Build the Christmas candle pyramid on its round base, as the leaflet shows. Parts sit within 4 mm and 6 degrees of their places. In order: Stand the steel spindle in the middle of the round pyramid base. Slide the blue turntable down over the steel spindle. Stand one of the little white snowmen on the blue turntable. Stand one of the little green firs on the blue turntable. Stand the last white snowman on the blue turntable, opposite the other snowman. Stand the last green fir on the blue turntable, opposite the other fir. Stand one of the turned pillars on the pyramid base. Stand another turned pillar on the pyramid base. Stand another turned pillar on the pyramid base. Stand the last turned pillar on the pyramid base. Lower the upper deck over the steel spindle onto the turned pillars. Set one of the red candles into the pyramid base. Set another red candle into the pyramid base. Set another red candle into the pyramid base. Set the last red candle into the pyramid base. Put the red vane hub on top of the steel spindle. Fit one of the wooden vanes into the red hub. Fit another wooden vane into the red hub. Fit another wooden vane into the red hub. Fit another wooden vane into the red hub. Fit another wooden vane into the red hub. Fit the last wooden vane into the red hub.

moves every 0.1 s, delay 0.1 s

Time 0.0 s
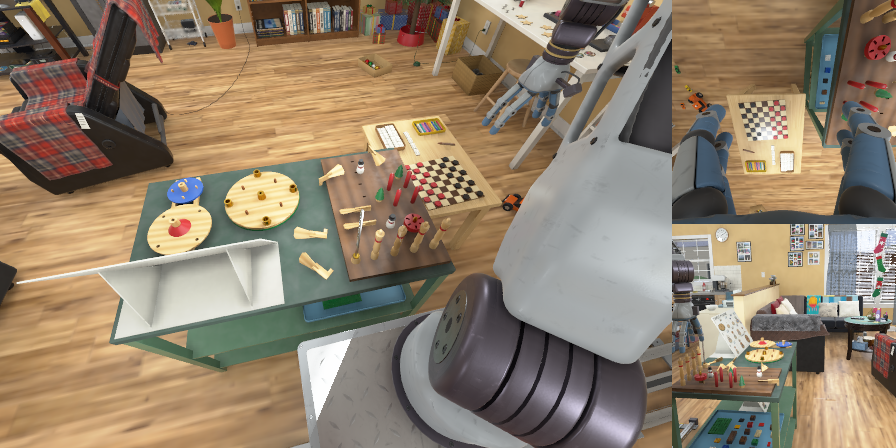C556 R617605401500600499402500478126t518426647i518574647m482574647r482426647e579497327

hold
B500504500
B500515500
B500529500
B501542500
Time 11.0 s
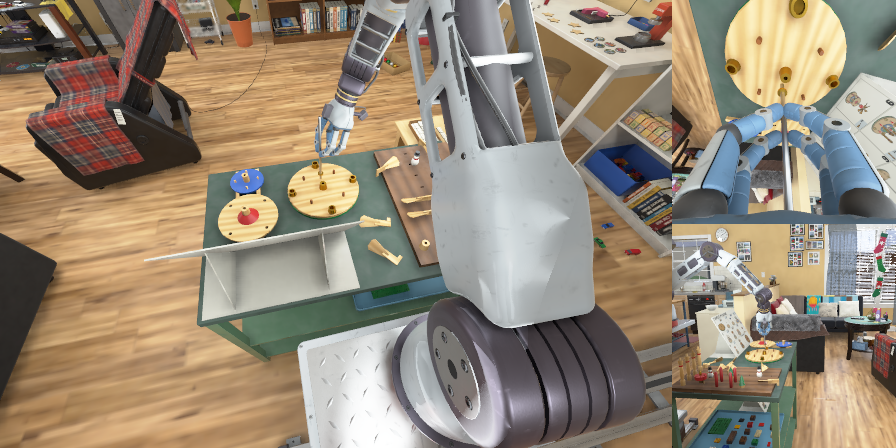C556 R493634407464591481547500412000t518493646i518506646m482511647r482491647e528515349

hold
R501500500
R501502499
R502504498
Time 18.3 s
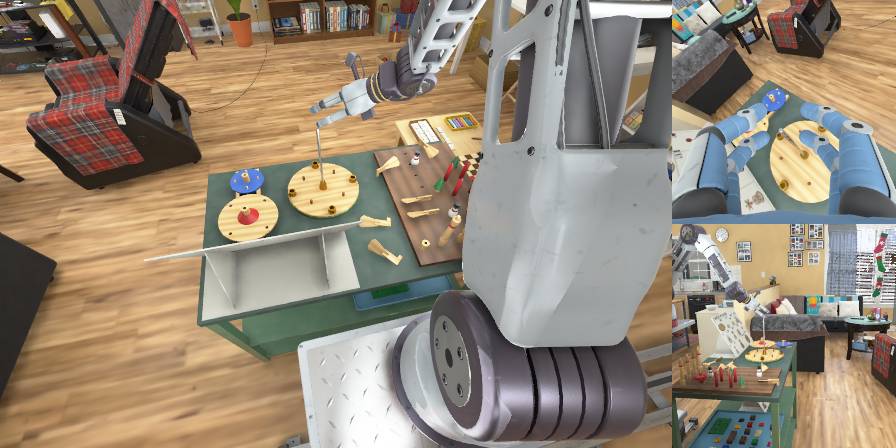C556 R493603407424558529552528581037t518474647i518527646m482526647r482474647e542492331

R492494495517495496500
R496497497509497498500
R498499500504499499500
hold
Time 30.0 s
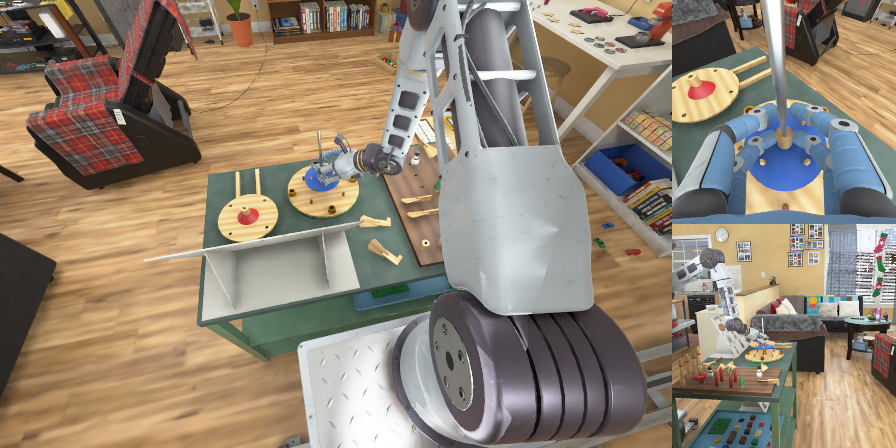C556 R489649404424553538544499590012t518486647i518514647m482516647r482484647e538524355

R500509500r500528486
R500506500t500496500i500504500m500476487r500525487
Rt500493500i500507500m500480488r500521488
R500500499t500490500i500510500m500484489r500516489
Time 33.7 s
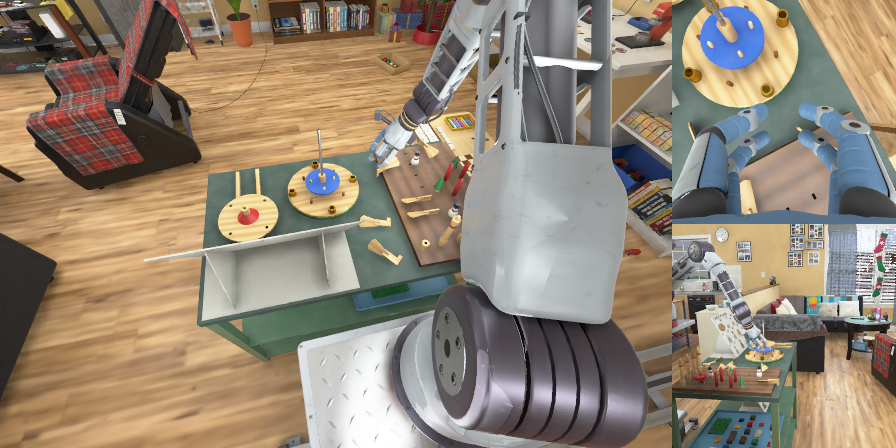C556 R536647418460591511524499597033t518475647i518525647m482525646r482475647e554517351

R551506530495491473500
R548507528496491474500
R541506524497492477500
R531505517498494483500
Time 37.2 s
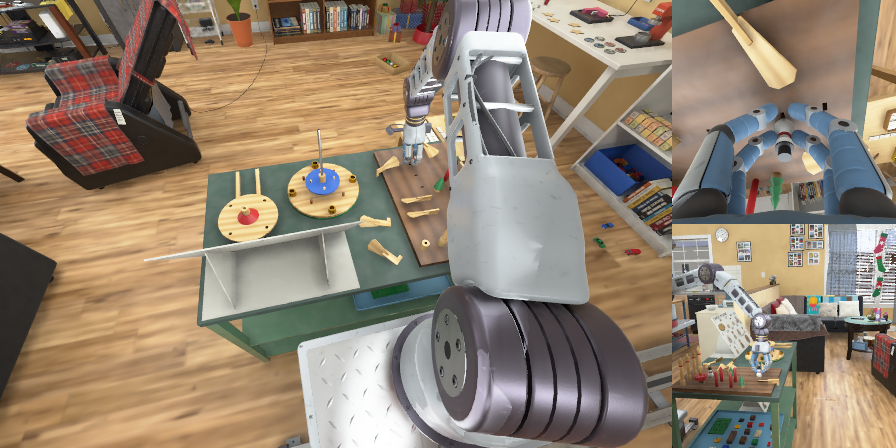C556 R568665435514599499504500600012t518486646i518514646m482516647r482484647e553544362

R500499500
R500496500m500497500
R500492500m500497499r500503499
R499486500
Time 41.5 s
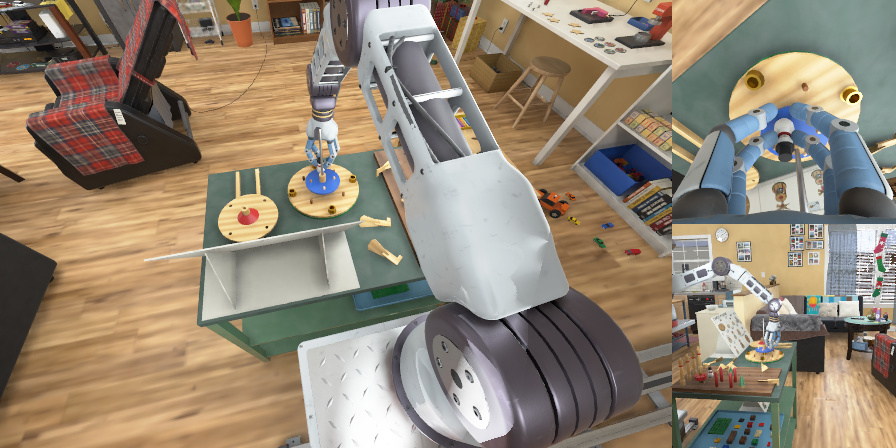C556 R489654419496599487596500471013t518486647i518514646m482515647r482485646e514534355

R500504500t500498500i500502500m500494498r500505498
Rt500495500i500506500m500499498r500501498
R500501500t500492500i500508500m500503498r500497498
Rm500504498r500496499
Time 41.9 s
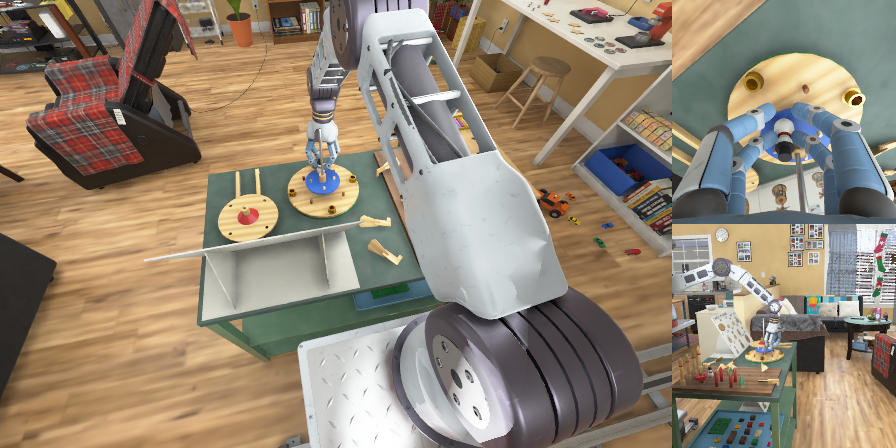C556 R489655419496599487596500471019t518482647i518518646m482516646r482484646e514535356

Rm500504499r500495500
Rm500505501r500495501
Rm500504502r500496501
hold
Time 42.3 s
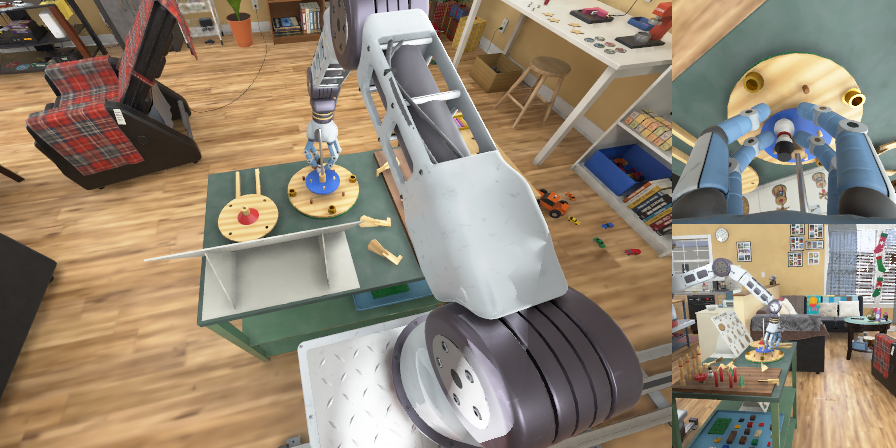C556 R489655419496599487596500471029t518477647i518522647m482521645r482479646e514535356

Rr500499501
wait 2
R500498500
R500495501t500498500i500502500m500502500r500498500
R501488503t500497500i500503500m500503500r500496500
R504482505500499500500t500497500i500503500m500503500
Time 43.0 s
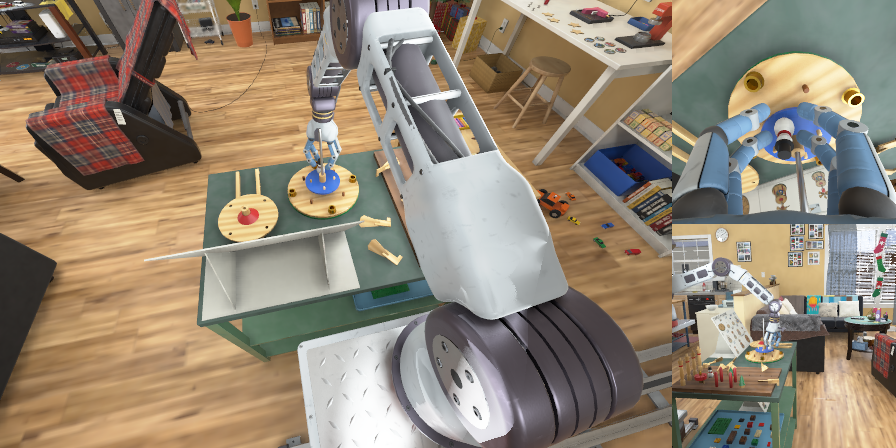C556 R489654419496599487596500471030t518477647i518523647m482523647r482477647e514535356

R510479511500495500500r500498500
R516481519500491500500
R527488524500485500500
R539496524500479500500
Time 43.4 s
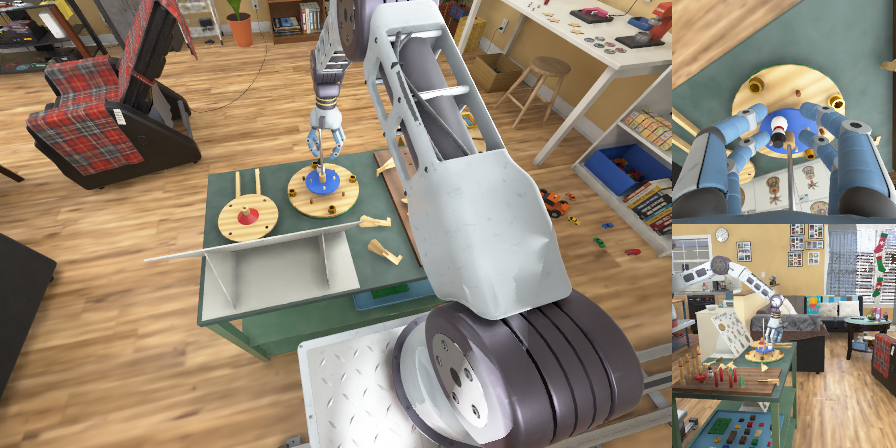C556 R493646424497599487597500478035t518474647i518526647m482526647r482474647e517533356

R549501517500476500500
R555502507500475499500
R559504497500475499500
R560505491500475500500
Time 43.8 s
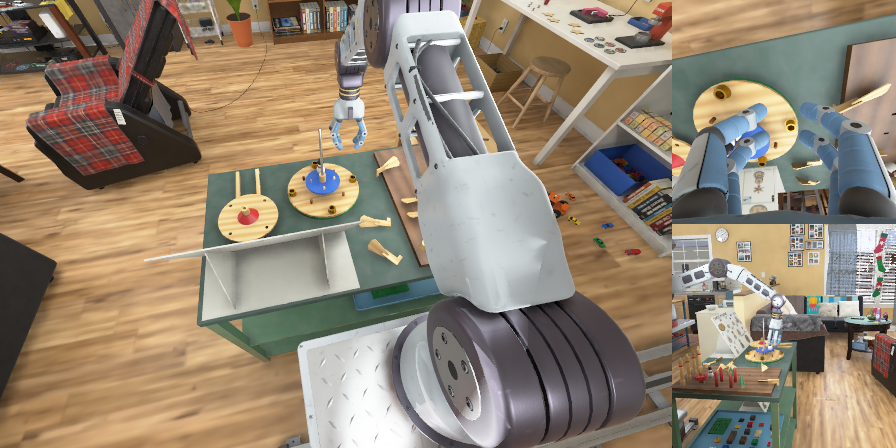C556 R514645431502599486599500512036t518474647i518526647m482526647r482474647e527536359

R561504489500475500500
R562504489500475499500
R562504489500474499500
R561504488500474500500
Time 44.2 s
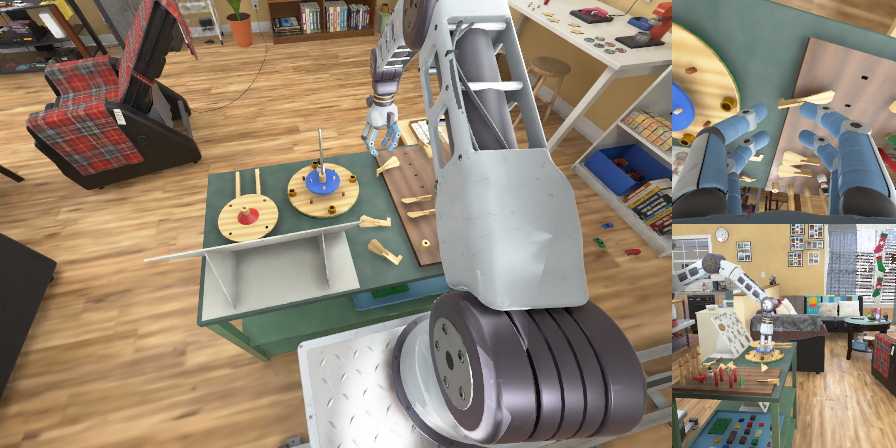C556 R537647428506599487590500544036t518474647i518526647m482526647r482474647e540530358

R560504487500475500500
R558504484500475499500
R551504477500475499500
R543502470500475499500
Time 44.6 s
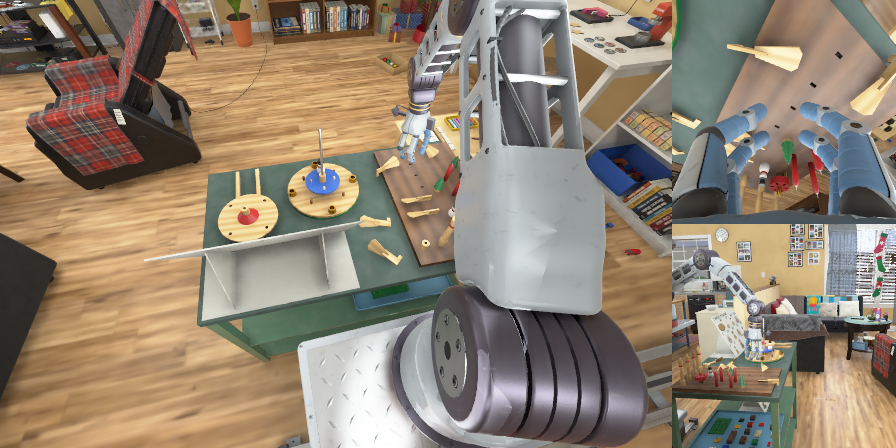C556 R564649422510599491567500574036t518474647i518526647m482526647r482474647e553525355

R531502466500478499500
R520502467500483500500
R511501477499489500500
R505500488499494500500
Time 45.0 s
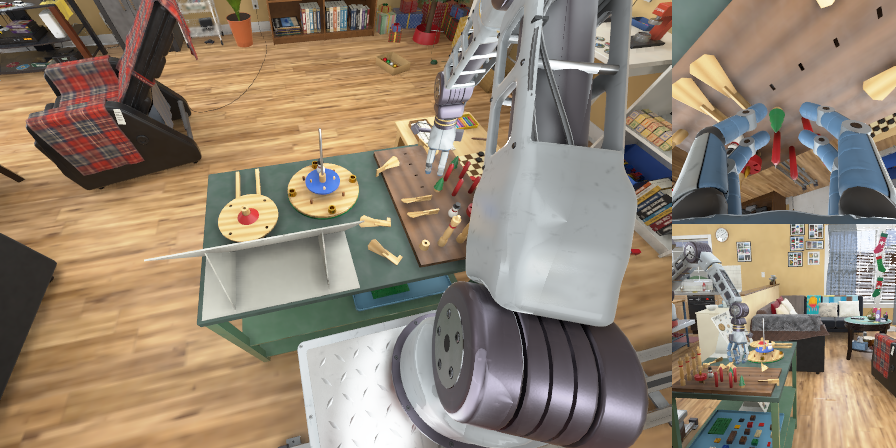C556 R582650407513599496535500594036t518474647i518526647m482526647r482474647e562517349

R502501495
hold
hold
hold
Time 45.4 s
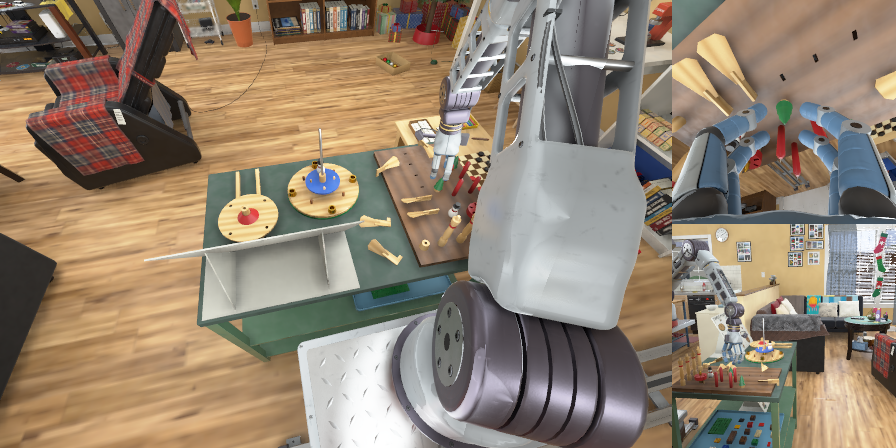C556 R583651404513599496530500595036t518474647i518526647m482526647r482474647e563515348

hold
R500504500
R500509500
R499517501
R499523501
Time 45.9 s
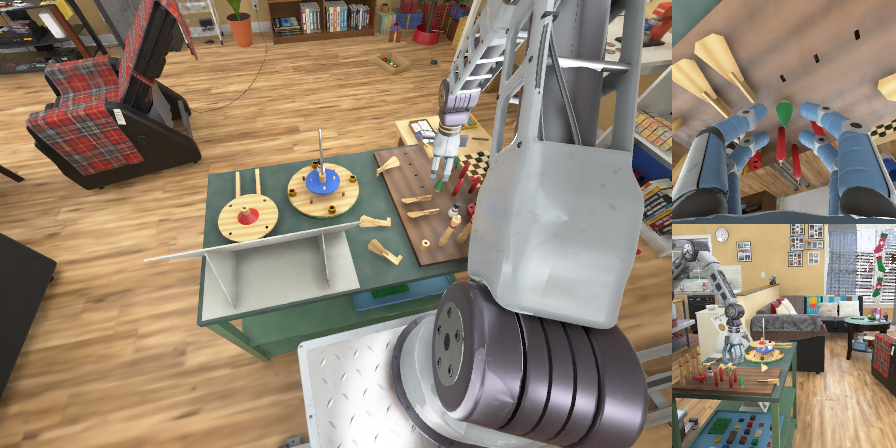C556 R583652404513599495530500595036t518474647i518526647m482526647r482474647e563517349

R500526500
R500524500t500502500i500498500m500498500r500502500
R500518500t500505500i500495500m500495500r500505500
R500511500t500505500i500495500m500495500r500505500
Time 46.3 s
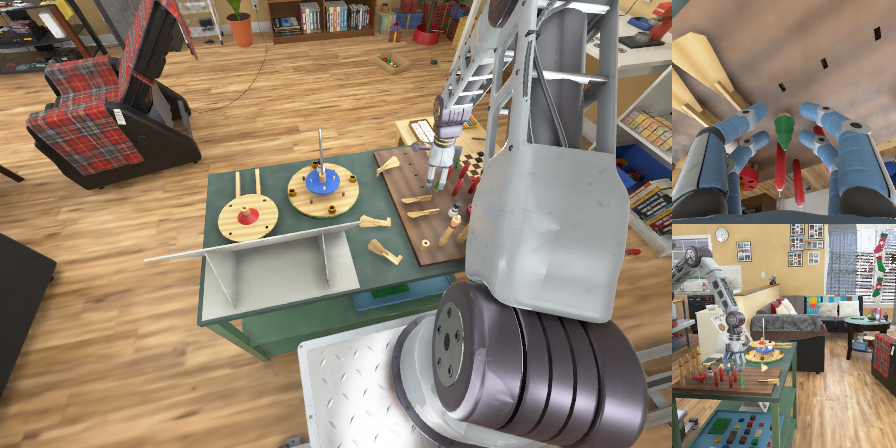C556 R583663404513599495530501595035t518474647i518526647m482525647r482474647e564524353

Rt500501500i500499500m500499500r500501500
R500501500t500504499i500493498m500493498r500507498
Rt500502500i500498500m500498500r500502500
Rt500505500i500496500m500496500r500504500
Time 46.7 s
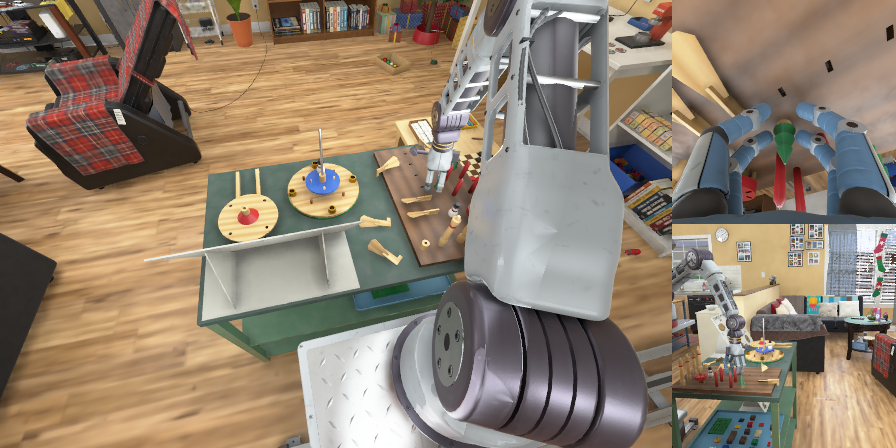C556 R583666404513599495530500595027t518478647i518522647m482522647r482478647e564526354

Rt500504501i500497501m500501501r500499501
Rt500504500i500496500m500501500r500499500
Rt500501499i500497499m500496499r500504499
Rt500506498i500491497m500488497r500512497
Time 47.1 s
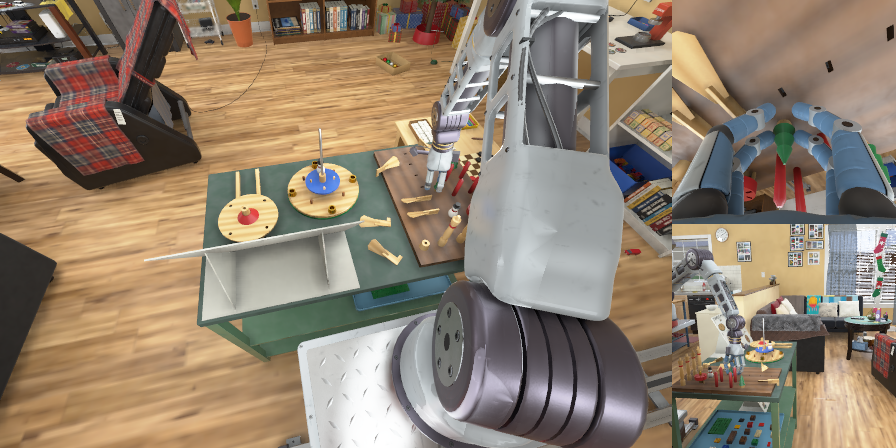C556 R583666404513599495530500595016t518484647i518516647m482519647r482481647e564526354

Rt500501500i500499500m500499500r500501500
Rm500499500r500501500
Rt500501499i500498499m500494498r500506498
Rt500504498i500493497m500490496r500510496
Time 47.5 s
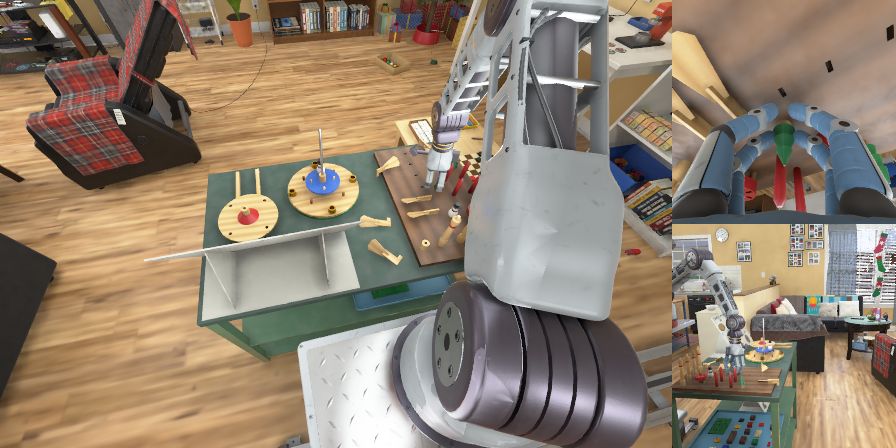C556 R583666404513599495530500595011t518486646i518513646m482517647r482482647e564526354

hold
Rt500504499i500495499m500490497r500510497
hold
hold
R500499500t500494502i500508503m500498500r500502500
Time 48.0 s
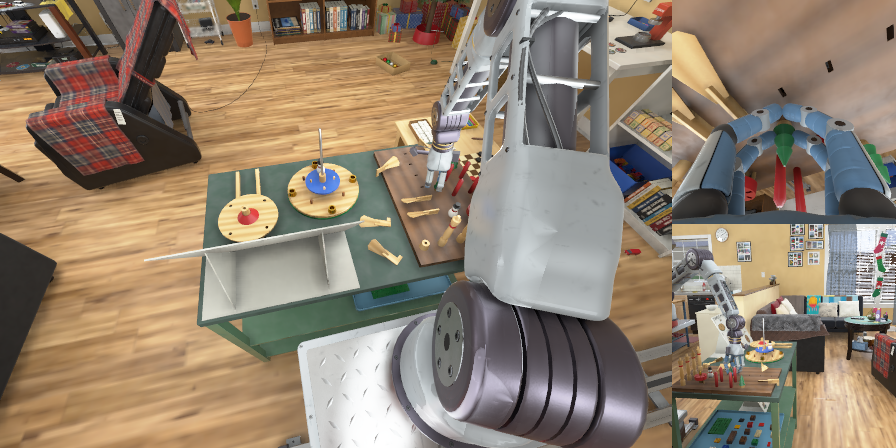C556 R583666404513599495530500595000t518492644i518506644m482516646r482484646e564526354

R500497500
R500493500t500495502m500497500r500503500
R500488500m500496500r500504500
R500483499r500505500
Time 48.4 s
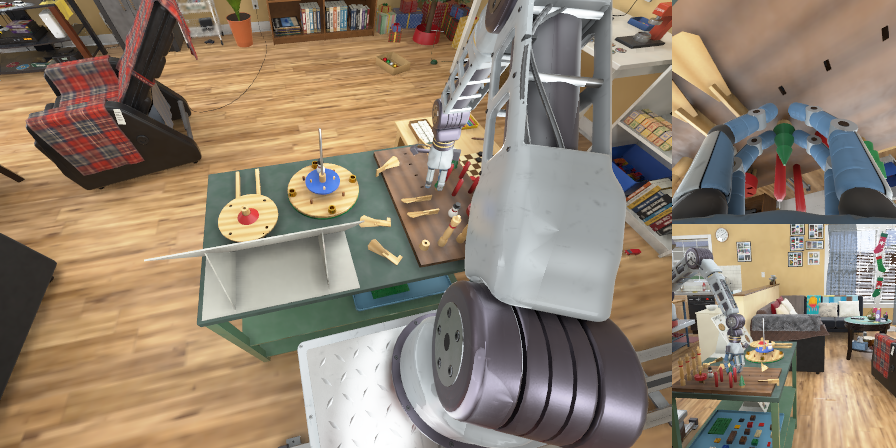C556 R583664404513599495530500595011t518486646i518513646m482517647r482483647e564525353

R500480496500499500500m500495499
R501480487500496500500r500506499
R500483478500493500500m500494498r500506498
R492488472500490500500
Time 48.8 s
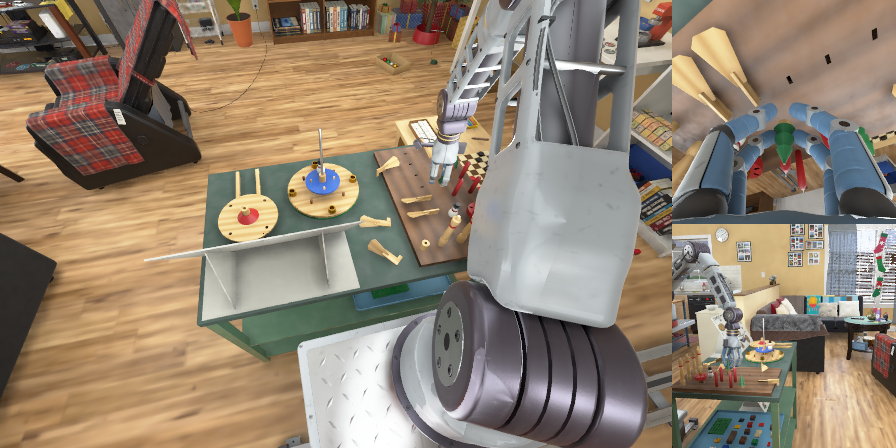C556 R583655400513599496526500597012t518485647i518514646m482517648r482483648e563518350

R481493470500488500500m500493498r500507497
R466495477500487500500
R453495485499487500500m500492497
R443496492499487500500r500507497
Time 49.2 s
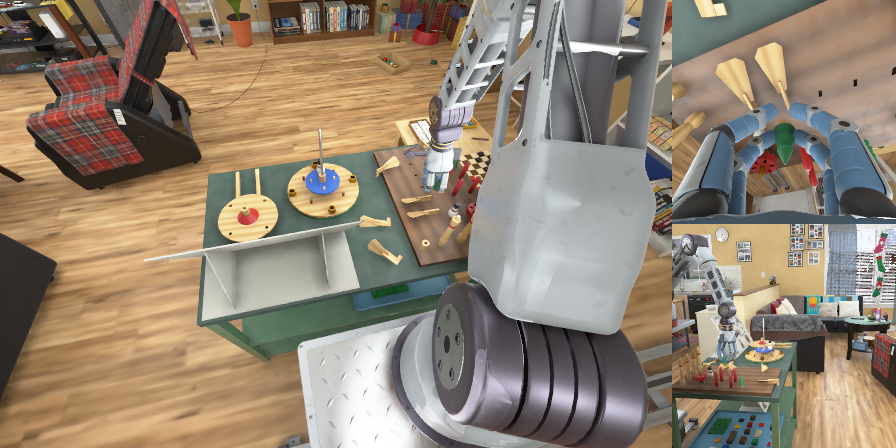C556 R572652389514599499508500600012t518485647i518514646m482517648r482484647e558508344

R439496495500487500500m500491497
R438496497500488500500r500508497
R438496497500488500500m500491497
R438496497500488500500r500509497
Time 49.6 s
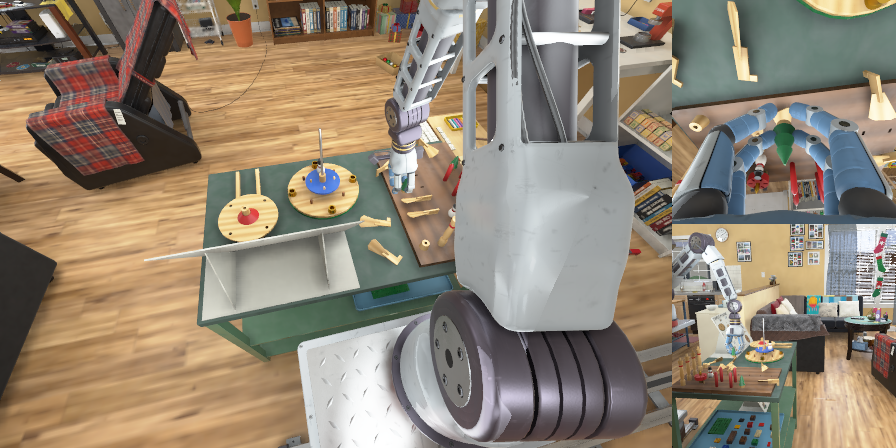C556 R546650387514599502489500599012t518485647i518514646m482516647r482484647e542504343

R438495497500488501500m500490496
R438496497499488501500r500510496
R438496496499488500500
R438496496500487500500m500490496
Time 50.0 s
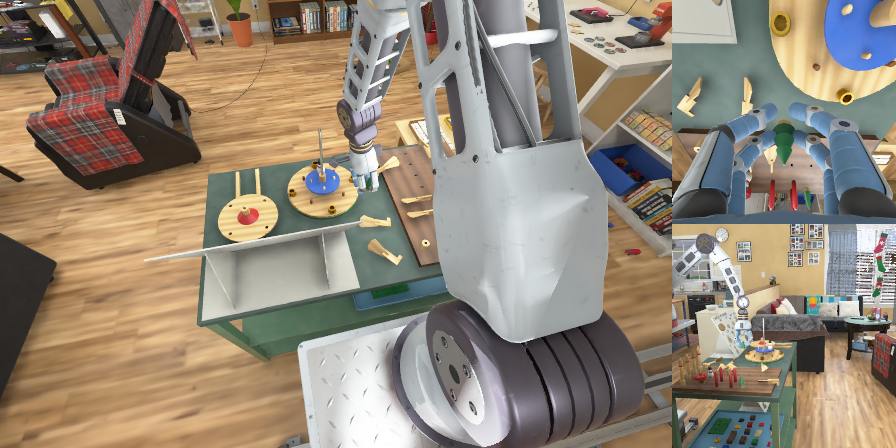C556 R519648386514599504471501596012t518485647i518514646m482516647r482484647e524503340

R438495497500487501500r500511496
R439496498500488501500m500489496
R442496500500488501500
R451497508500487501500r500512496
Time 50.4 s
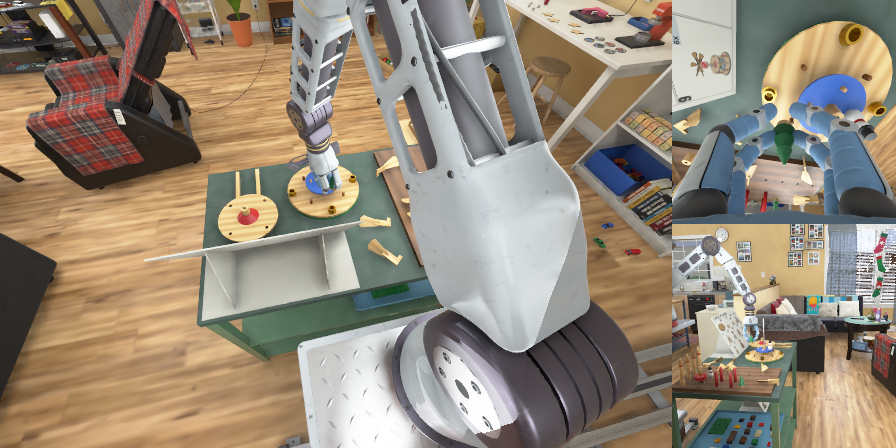C556 R492646385513599506453500588012t518485647i518514646m482516647r482484647e508505335

R462498518500486500500m500488496
R476502526500487500500
R488507529500489501500r500513496
R497510523500493501500
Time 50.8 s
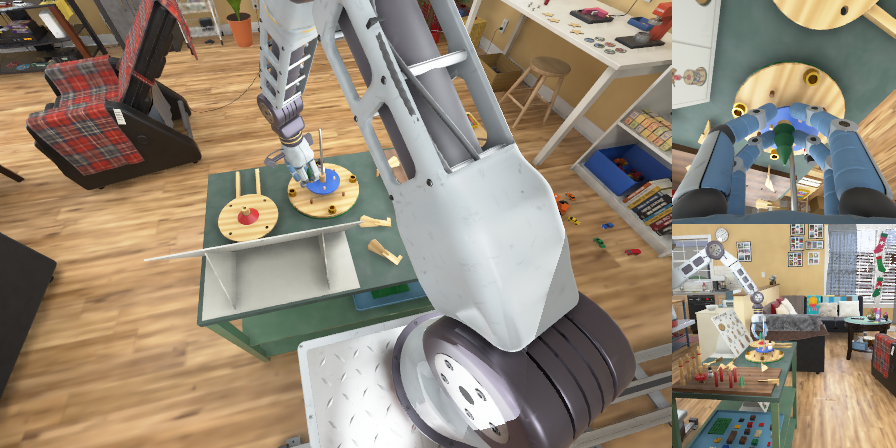C556 R477646393511599509436501577012t518485647i518514646m482516647r482484647e500510336

R499511514500496500500
R500509506m500487495r500513495
R500505502
Rm500486495r500514495
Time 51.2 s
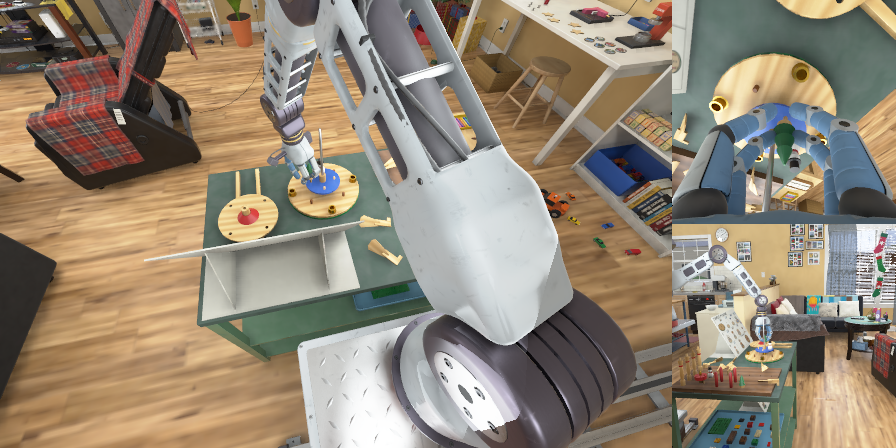C556 R476650399511599509432501573012t518485647i518514646m482516647r482484647e500516340

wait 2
Rm500485495
Rr500515494
hold
Rm500485494
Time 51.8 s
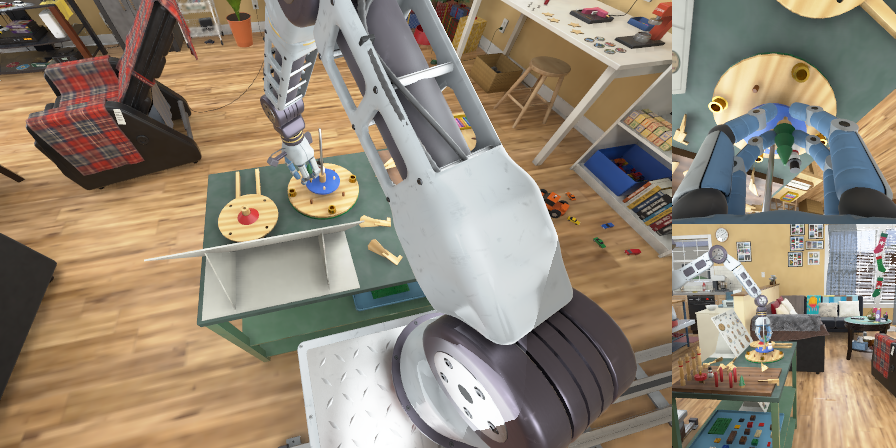C556 R476651399511599509432501574012t518485647i518514646m482516647r482484647e499516340

hold
R500501500m500484494
R500503500501500500500r500516494
R500505501502500499500
R500507501m500484493
R500508501501500499500r500516493
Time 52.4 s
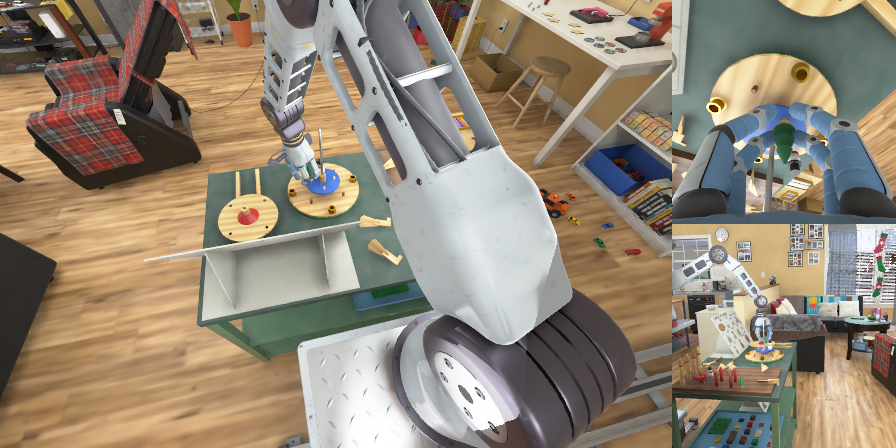C556 R476652399511599510432500574012t518485647i518514646m482516647r482484647e499517340

R500507501501500499500m500483493
R500504500r500517493
R500502500
Rm500483493
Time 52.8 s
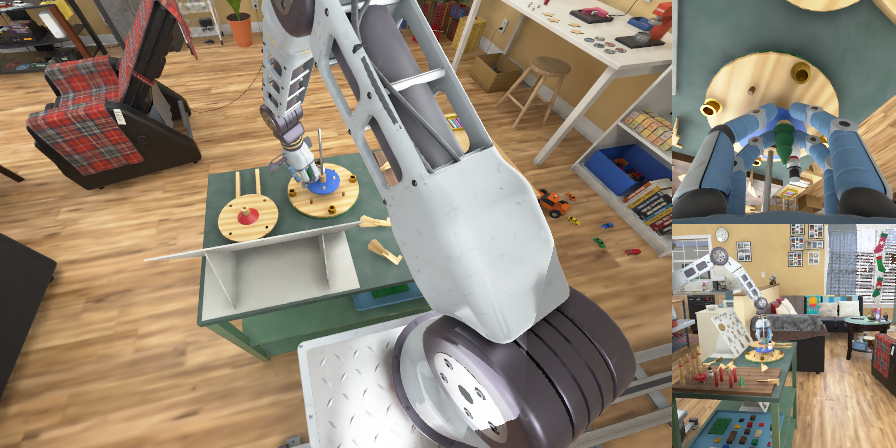C556 R476655399512599512432500574012t518485647i518514646m482516647r482484647e498519341

hold
Rm500482493r500518493
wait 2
R500502500
R501504500m500482492
R501505500r500519492
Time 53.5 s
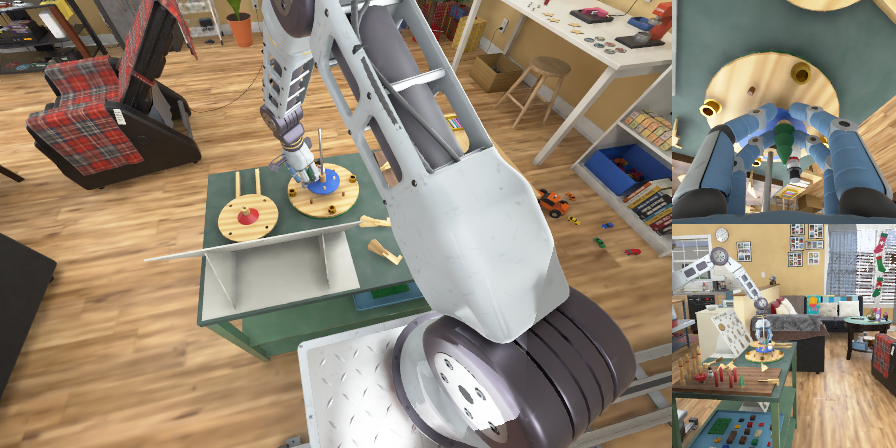C556 R476655399512599512432500574012t518485647i518514646m482516647r482484647e498519341

R500504500t500498500i500503500m500483492r500517492
Rt500495500i500506500m500487493r500513493
R500501500t500492500i500509500m500491494r500509494
Rm500493494r500507494
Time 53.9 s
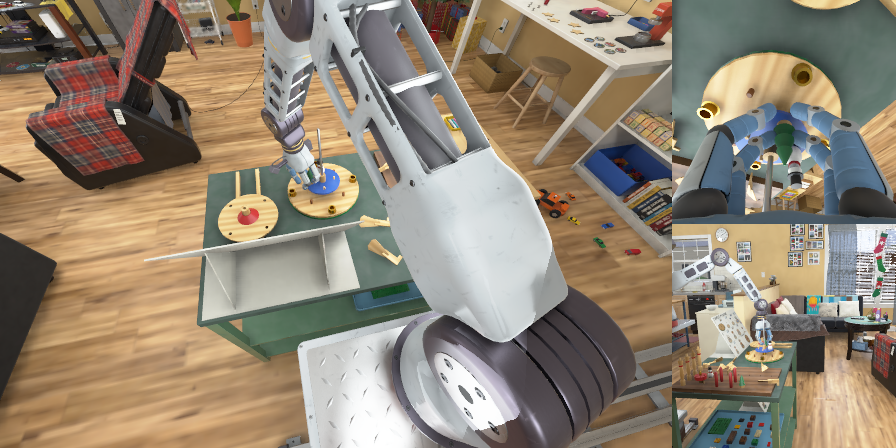C556 R477657399512599512432500574017t518483647i518516646m482516646r482484646e498520342

Rm500494496r500506496
Rm500495497r500505497
Rm500496498r500504498
Rm500497499r500503499
Rm500498500r500502500
Rm500499500r500501500
Rm500500501r500500501
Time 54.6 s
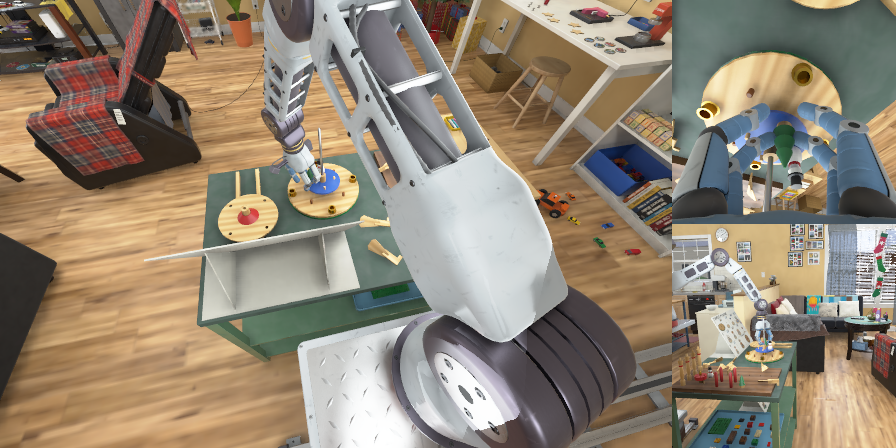C556 R477657399512599512432500574030t518477647i518523646m482517644r482483644e498520342

Rt500498500i500501500m500503501r500497501
Rm500504501r500496501
Rm500504501r500495501
Rm500505501r500495501
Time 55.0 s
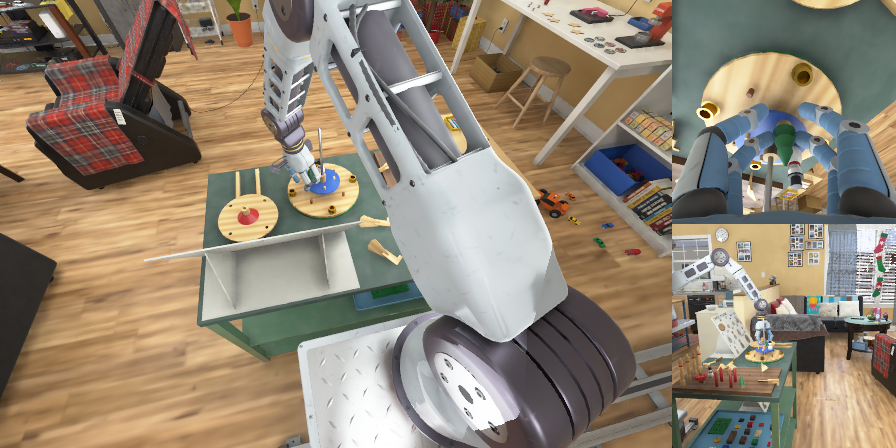C556 R477657399512599512432500574032t518476647i518524646m482520645r482480645e498520342

hold
Rr500498501
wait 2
R500498500
R499495499i500501500m500501501r500499500
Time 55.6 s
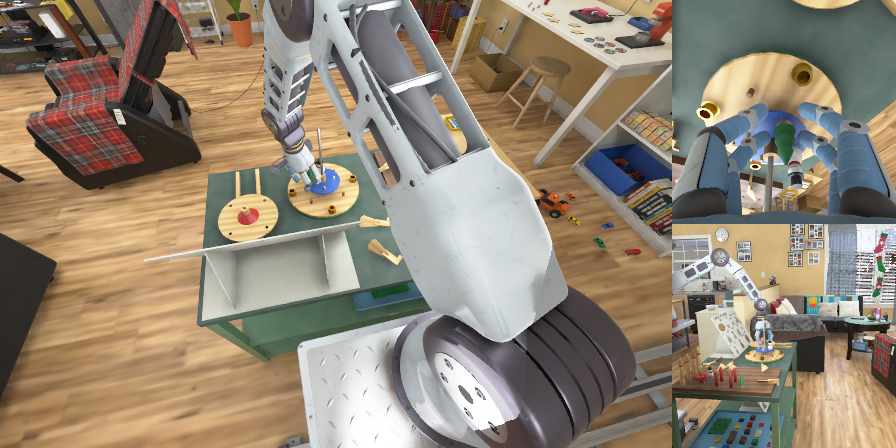C556 R477657399512599512432500574033t518475647i518524646m482524646r482476647e498520342

R498488498
R496480497
R493471492500502500500
R490464487500504500500
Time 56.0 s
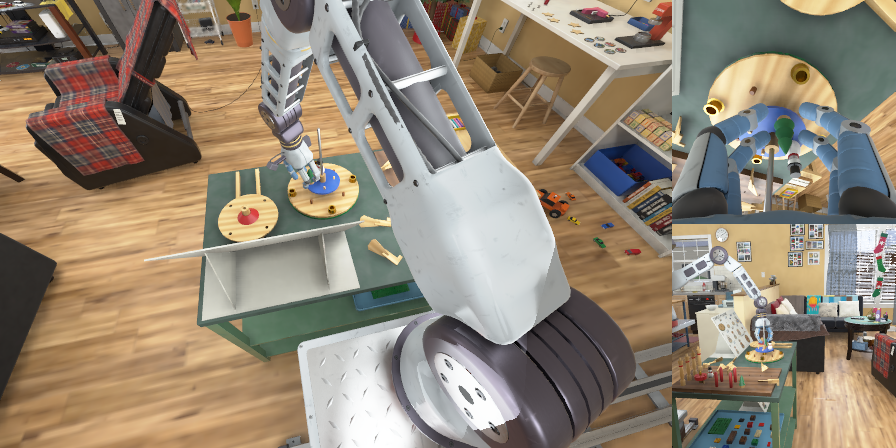C556 R476652399512599512432500574034t518475647i518525647m482525647r482475647e498517339

R488460481500506500500
R490460476499507500500
R501464475499509500500
R515472476499511500500
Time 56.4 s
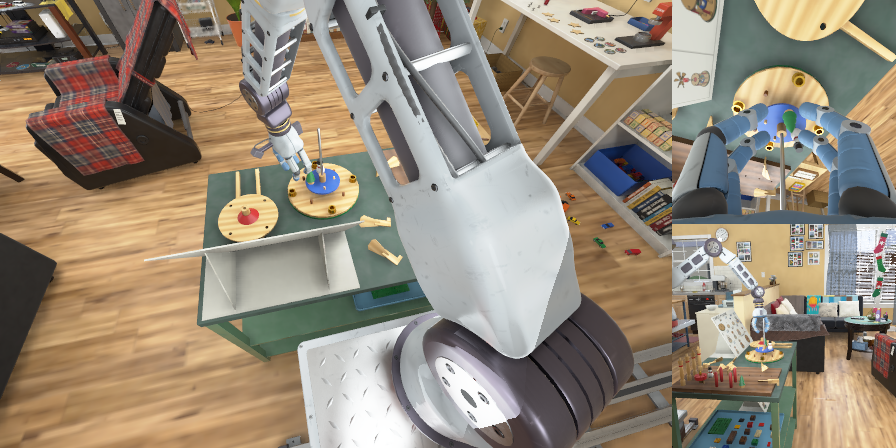C556 R471635391513599511439500579034t518475647i518525647m482525647r482475647e499504330

R534482480499511500500
R548489484500511500500
R557495487500511500500
R560498488499510500500
